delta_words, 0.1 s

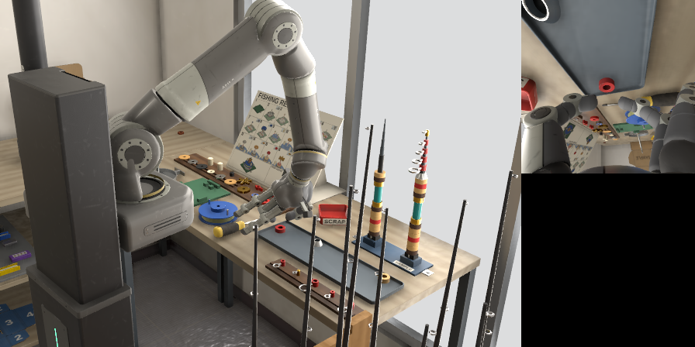R 68 813 1561, -24 89 39, -91 -7 -41, 32, tips 0 -29 158, 30 122 159, 0 26 161, -30 124 157. Base. Camera 856, 1 39 92, 100 -1 0

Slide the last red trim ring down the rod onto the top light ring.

R down 9 tipaway 0 open 1t500500500i500503498m500500500r500500500 B500500500
